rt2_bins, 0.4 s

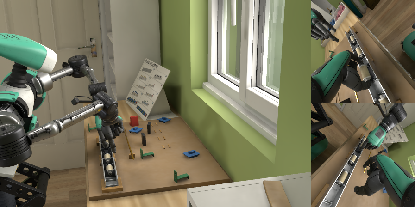R 451 -217 139, 17 0 -99, -1 100 0, 43, tips 15 7 124, 15 86 125, 6 44 74, -10 41 66, -21 40 59. L 430 -25 77, 14 15 -98, 0 99 15, 34, tips 15 -13 124, 15 -78 125, 6 -45 62, -10 -42 56, -22 -42 51. Base. Camera 393 -1501 686, 16 94 -30, 98 -18 -4

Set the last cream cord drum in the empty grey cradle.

0 128 128 128 128 128 128 142 128 128 128 128 128 128 128 128 128 128 128 128 128 128 128 128 127 121 128 128 128 206 128 128 128 128 128 128 128 128 128 128 128 128 128 128 128 128 128 128
